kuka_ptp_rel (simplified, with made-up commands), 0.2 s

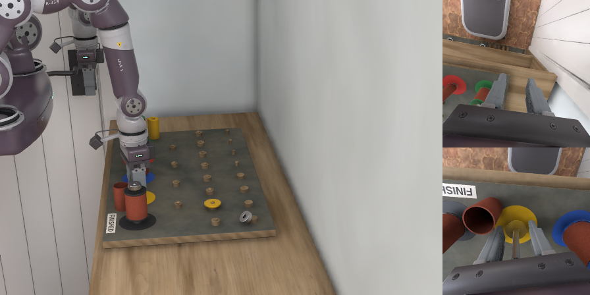R joints -14 25 48 99 1 8 -2, 354 -116 45, 0 0 -100, -26 97 0, 46. L joints 38 -1 35 134 -2 11 -36, 223 317 163, 0 1 -100, -1 100 1, 38. Torso joints 801. Base. Camera 428 -1650 798, 8 92 -39, 100 -10 -2

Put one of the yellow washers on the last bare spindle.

R: PTP_REL {A1 0.08, A2 -2.18, A3 -0.77, A4 1.65, A5 -0.28, A6 1.29, A7 0.21}
R: GRIP(53.1)
L: PTP_REL {A1 -7.22, A2 3.21, A3 -1.20, A4 -4.69, A5 0.17, A6 2.77, A7 7.04}
L: GRIP(45.9)
